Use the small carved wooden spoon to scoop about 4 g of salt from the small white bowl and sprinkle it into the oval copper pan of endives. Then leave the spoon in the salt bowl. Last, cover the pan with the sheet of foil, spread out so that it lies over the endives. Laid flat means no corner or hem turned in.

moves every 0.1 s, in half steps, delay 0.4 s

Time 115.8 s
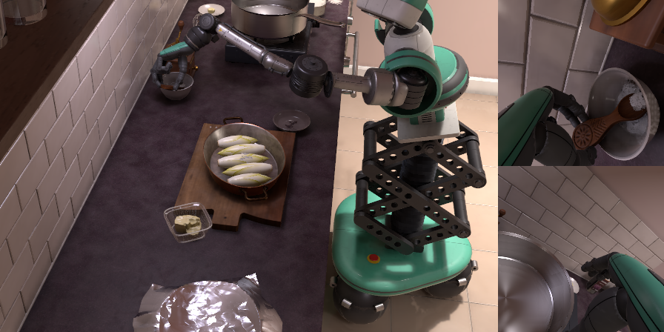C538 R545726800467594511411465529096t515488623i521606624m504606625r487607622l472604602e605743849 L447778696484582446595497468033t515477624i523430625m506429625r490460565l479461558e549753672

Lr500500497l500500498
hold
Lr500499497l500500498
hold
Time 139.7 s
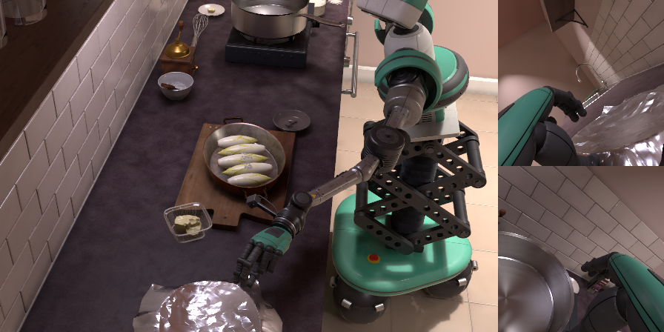C538 R545726800467594511411465529096t515488623i521606624m504606625r487607622l472604602e605743849 L508782504465567435532574559054t515488624i524419625m507419625r490460566l478461560e594769609

L500512500
L500510500
L500510500
L500510500
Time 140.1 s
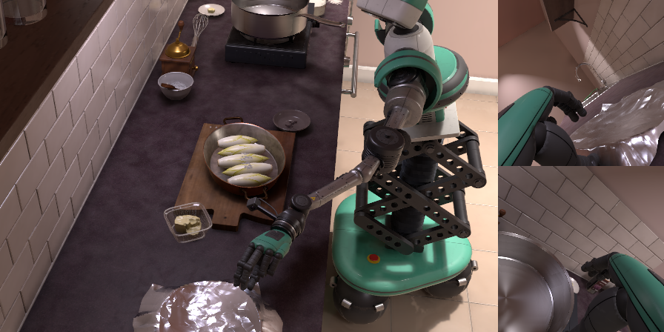C538 R545726800467594511411465529096t515488623i521606624m504606625r487607622l472604602e605743849 L508784504464567435532574559054t515488624i524419625m507419625r490460566l478461560e594769609

L500510500
L502510500
L502512500
L500498500t499502501
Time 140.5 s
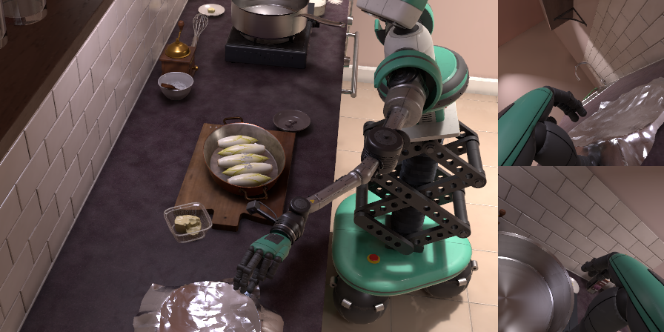C538 R545726800467594511411465529096t515488623i521606624m504606625r487607622l472604602e605743849 L508786504464567435532574559054t515488624i524419625m507419625r490460566l478461560e593770609

Lt499505501
Lt499505501
Lt499503500
Lt499504500
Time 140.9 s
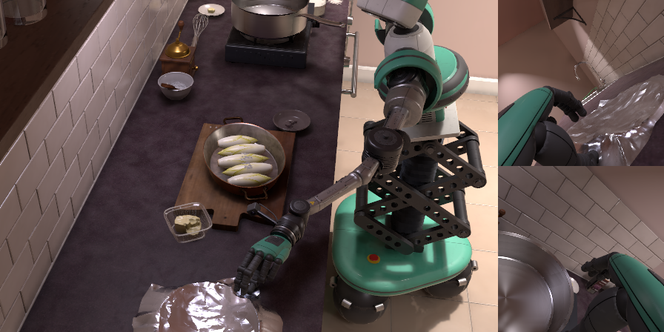C538 R546726800467594511411465529096t515488623i521606624m504606625r487607622l472604602e605743849 L508787505465567435532574559051t516485624i524419625m507419625r490460566l478461560e594770609

hold
L502500500
L508502508502498499500t499504500
L516502517505494497500
L525502525505490497500t499505500
L529502530507490496500
